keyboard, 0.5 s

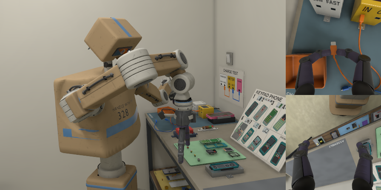R 122 394 913, 0 100 0, 30 0 95, 126, tips 0 -74 146, 0 74 147. L 242 530 1960, 42 89 20, 42 0 -91, 10, tips 0 15 130, 0 -12 130. Base. Camera 581, -1 21 98, 100 5 0

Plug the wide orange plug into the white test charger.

L> d3 s7 x10 thumb 0 0 -1 B -3 4 0.0
